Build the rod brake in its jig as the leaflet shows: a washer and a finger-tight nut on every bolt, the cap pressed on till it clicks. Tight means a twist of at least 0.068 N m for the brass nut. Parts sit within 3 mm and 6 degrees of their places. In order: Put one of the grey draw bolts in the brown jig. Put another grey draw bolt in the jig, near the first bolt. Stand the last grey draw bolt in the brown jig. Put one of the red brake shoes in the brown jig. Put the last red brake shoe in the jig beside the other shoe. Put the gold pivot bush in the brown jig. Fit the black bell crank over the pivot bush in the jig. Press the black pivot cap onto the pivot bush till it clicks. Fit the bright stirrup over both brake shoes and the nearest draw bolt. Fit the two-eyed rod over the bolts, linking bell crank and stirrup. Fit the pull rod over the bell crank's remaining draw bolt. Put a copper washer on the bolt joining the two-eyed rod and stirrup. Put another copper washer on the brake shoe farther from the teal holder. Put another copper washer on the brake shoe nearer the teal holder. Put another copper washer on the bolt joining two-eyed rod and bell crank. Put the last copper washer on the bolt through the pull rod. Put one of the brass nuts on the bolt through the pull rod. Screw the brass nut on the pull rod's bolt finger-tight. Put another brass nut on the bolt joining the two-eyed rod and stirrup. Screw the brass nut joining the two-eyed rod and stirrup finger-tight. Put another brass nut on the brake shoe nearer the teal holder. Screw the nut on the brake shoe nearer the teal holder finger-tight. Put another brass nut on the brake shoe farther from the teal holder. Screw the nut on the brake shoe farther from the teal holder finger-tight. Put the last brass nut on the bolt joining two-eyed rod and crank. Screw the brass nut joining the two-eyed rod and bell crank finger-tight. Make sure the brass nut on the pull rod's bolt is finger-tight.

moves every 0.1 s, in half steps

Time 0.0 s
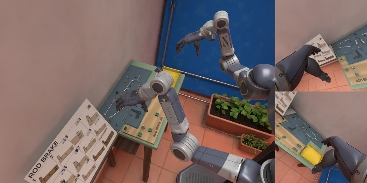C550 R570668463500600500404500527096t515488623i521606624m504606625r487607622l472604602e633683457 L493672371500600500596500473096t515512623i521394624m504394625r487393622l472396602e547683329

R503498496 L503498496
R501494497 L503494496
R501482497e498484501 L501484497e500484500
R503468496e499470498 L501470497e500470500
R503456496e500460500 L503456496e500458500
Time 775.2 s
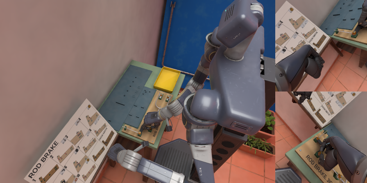C550 R516745385497600500401497510000t514535606i521554608m506545569r490542562l479540556e587719444 L476736339500600500566500425000t521456580i518453624m506456574r490460566l478461560e560691283

Ri498496498
hold
Rt502499500i499501500
Rt502498500i500504500
Rt501498500i499505500
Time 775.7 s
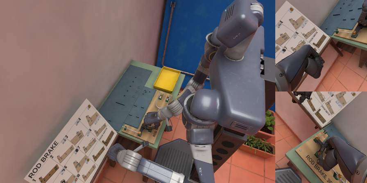C550 R516745385497600500401497510002t518534606i518557608m506545570r490542562l479540556e587719444 L476736339500600500566500425000t521456580i518453624m506456574r490460566l478461560e560691283

Rt498499500i502503500
Rt494500500i506501500
Rt491501500i509498500
Rt491502500i507497500
Rt496503499i503495499
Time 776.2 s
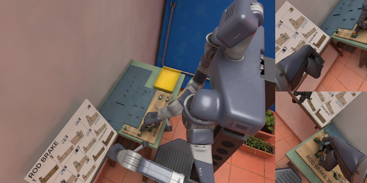C550 R516745385497600500401497510003t510534606i527558608m506545570r490542562l479540556e587719444 L476736339500600500566500425000t521456580i518453624m506456574r490460566l478461560e560691283

Rt501505499i499494498
Rt505507499i496493498
Rt505505499i496494498
hold
Rt504503499i497496498
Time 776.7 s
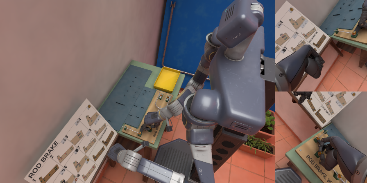C550 R516745385497600500401497510000t511537606i525553608m506545570r490542562l479540556e587719444 L476736339500600500566500425000t521456580i518453624m506456574r490460566l478461560e560691283

Rt505503499i497497498
Rt505503498i496497497
Rt505503498
Rt506504497i497496497
Ri498496498
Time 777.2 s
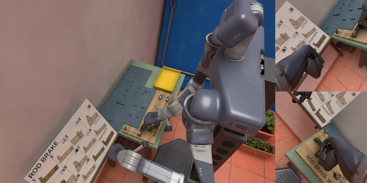C550 R516745385497600500401497510000t515535606i521555608m506545570r490542562l479540556e587719444 L476736339500600500566500425000t521456580i518453624m506456574r490460566l478461560e560691283

Rt505505498
Rt502500500i499501500
Rt501499500i499503500
Rt501498499i499505499
Rt500498499i501504499
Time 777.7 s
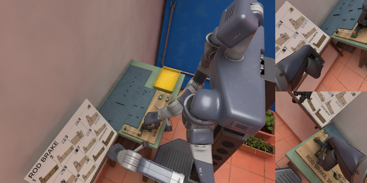C550 R516745385497600500401497510003t518534606i518558608m506545570r490542562l479540556e587719444 L476736339500600500566500425000t521456580i518453624m506456574r490460566l478461560e560691283

Rt496499500i505502500
Rt492501500i508498500
Rt490502500i508496500
Rt493503500i504496500
Rt499504499i500495499
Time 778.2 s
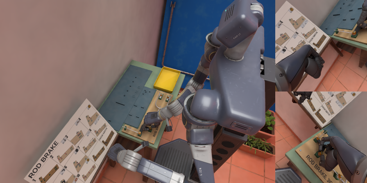C550 R516745385497600500401497510001t508534606i527557608m506545570r490542562l479540556e587719444 L476736339500600500566500425000t521456580i518453624m506456574r490460566l478461560e560691283

Rt504506499i497493498
Rt506507499i496493498
Rt505504500
Rt505504499
Ri497496498
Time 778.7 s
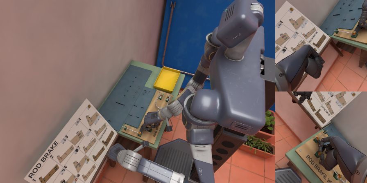C550 R516745385497600500401497510000t511537607i525553608m506545570r490542562l479540556e587719444 L476736339500600500566500425000t521456580i518453624m506456574r490460566l478461560e560691283

Rt505503497i496497497
Rt505503497i495497497
Rt506503497
Ri497496498
Rt505505498i499496498
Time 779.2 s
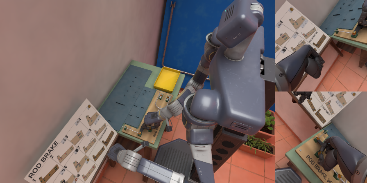C550 R516745385497600500401497510000t516535606i520555608m506545570r490542562l479540556e587719444 L476736339500600500566500425000t521456580i518453624m506456574r490460566l478461560e560691283

hold
Rt502499500i500502500
Rt501498500i499505500
Rt500498499
Rt497499499i503503499
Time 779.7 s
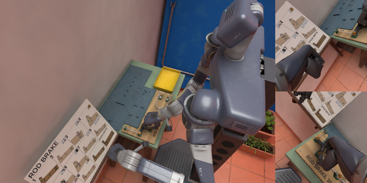C550 R516745385497600500401497510004t518533606i518559608m506545570r490542562l479540556e587719444 L476736339500600500566500425000t521456580i518453624m506456574r490460566l478461560e560691283

Rt493500500i507500500
Rt491501501i509497500
Rt492502500i506496500
Rt497504500i502495499
Rt502506499i498494498
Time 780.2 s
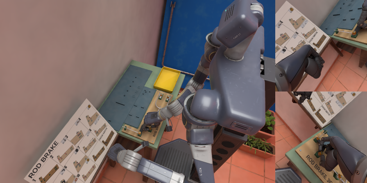C550 R516745385497600500401497510002t508534606i527557608m506545570r490542562l479540556e587719444 L476736339500600500566500425000t521456580i518453624m506456574r490460566l478461560e560691283

Rt505507499i496493498
Rt505505499
Ri497496499
Rt505503498i497496498
Rt505503498i496496498
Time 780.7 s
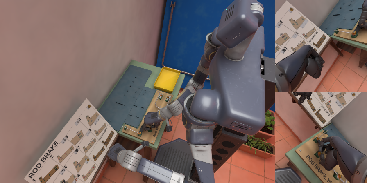C550 R516745385497600500401497510000t511537607i525554608m506545570r490542562l479540556e587719444 L476736339500600500566500425000t521456580i518453624m506456574r490460566l478461560e560691283

Rt505503498i496496497
Rt505504497i496496497
Rt505504497i497497497
Rt505505497
hold
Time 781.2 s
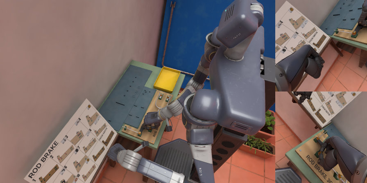C550 R516745385497600500401497510000t516535606i519555608m506545570r490542562l479540556e587719444 L476736339500600500566500425000t521456580i518453624m506456574r490460566l478461560e560691283

Rt502499500i499501500
Rt502498500i499504500
Rt501497500i499505500
Rt499498500i501503500
R503500501t494500500i505501500
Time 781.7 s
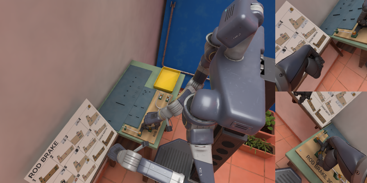C550 R516745385497600500401497510004t518533606i518559608m506545570r490542562l479540556e587719444 L476736339500600500566500425000t521456580i518453624m506456574r490460566l478461560e560691283

Rt491501500i508498500
Rt491502500i508496500
Rt495503499i504495499
Rt500505499i499494498
Rt504507499i496493498
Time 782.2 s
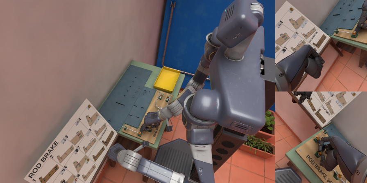C550 R516745385497600500401497510000t508535606i527555608m506545570r490542562l479540556e587719444 L476736339500600500566500425000t521456580i518453624m506456574r490460566l478461560e560691283

Rt505507499i496494498
Rt505504499
Rt505503499
Ri497497498
Rt505503498
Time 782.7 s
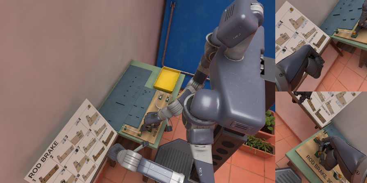C550 R516745385497600500401497510000t512537607i524553608m506545570r490542562l479540556e587719444 L476736339500600500566500425000t521456580i518453624m506456574r490460566l478461560e560691283

Rt505503498i496497498
Rt506504497
hold
Rt505505497i499496497
hold
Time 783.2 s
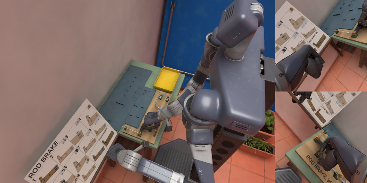C550 R516745385497600500401497510000t516535606i520555609m506545570r490542562l479540556e587719444 L476736339500600500566500425000t521456580i518453624m506456574r490460566l478461560e560691283

Rt502499500i498503500
Rt502497500i499505500
Rt500497500
Rt497499500i504502500
Rt492501500i507499500
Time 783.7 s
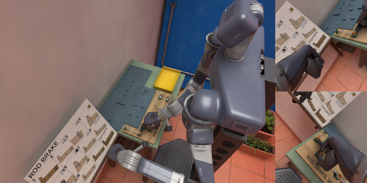C550 R516745385497600500401497510005t517532606i519560608m506545570r490542562l479540556e587719444 L476736339500600500566500425000t521456580i518453624m506456574r490460566l478461560e560691283

Rt490502500i509497500
Rt493503500i506496500
Rt498504499i501495499
Rt503506499i497493498
Rt505507498i495493497
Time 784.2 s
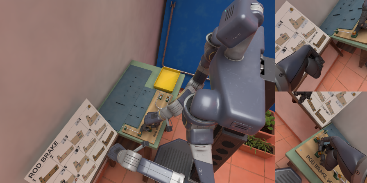C550 R516745385497600500401497510000t509537606i526554608m506545570r490542562l479540556e587719444 L476736339500600500566500425000t521456580i518453624m506456574r490460566l478461560e560691283

Rt505504499
Ri497496498
Rt505503499
Rt505503498i497497497
Rt505503498
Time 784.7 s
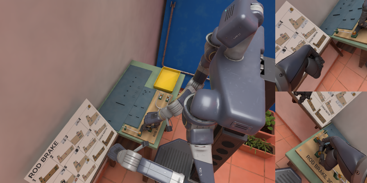C550 R516745385497600500401497510000t512537606i524554608m506545570r490542562l479540556e587719444 L476736339500600500566500425000t521456580i518453624m506456574r490460566l478461560e560691283

Rt505503498i496497498
Rt505504498
Rt505504498
hold
Rt502499500i499501500
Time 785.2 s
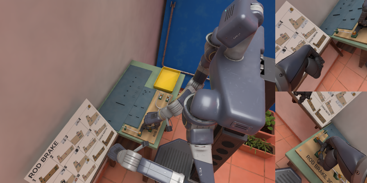C550 R516745385497600500401497510000t517535606i519555609m506545570r490542562l479540556e587719444 L476736339500600500566500425000t521456580i518453624m506456574r490460566l478461560e560691283

Rt502498499i499504499
Rt501498499i499505499
Rt498499499i502503499
Rt494500500i506501500
Rt490501500i508497500
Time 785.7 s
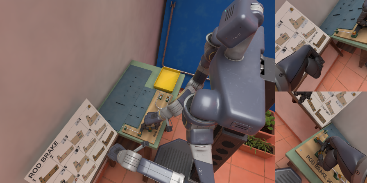C550 R516745385497600500401497510004t516533606i521560608m506545570r490542562l479540556e587719444 L476736339500600500566500425000t521456580i518453624m506456574r490460566l478461560e560691283

Rt491502500i507496500
Rt496503500i503495500
Rt501505500i498494499
Rt505507499i496493498
Rt505505499i496495498
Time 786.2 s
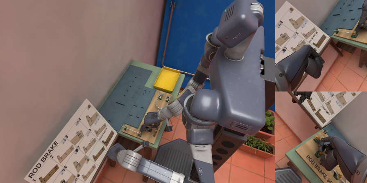C550 R516745385497600500401497510000t509537606i526553608m506545570r490542562l479540556e587719444 L476736339500600500566500425000t521456580i518453624m506456574r490460566l478461560e560691283

Rt505504499
hold
Rt505504498i497496497
Rt505504497i496496497
Rt505504497
